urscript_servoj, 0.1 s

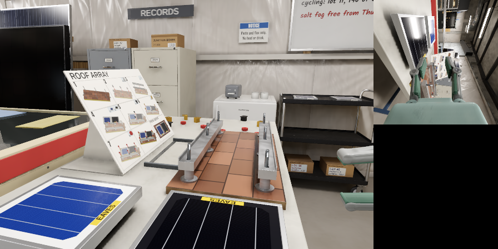R joints -19 92 26 27 79 -76 5, 515 394 1027, -8 98 -17, -1 17 99, 44. Torso joints 557. Base. Camera 178 478 1157, 91 35 -22, 36 -93 0
servoj([-0.3402, 1.6071, 0.026, 0.027, 1.3838, -1.3215, 0.0840])
rq_move(138)
set_torso([0.557])
set_base([0.000, 0.000, 0.0000])

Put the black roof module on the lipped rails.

servoj([-0.3461, 1.6020, 0.027, 0.028, 1.3849, -1.3190, 0.0793])
rq_move(157)
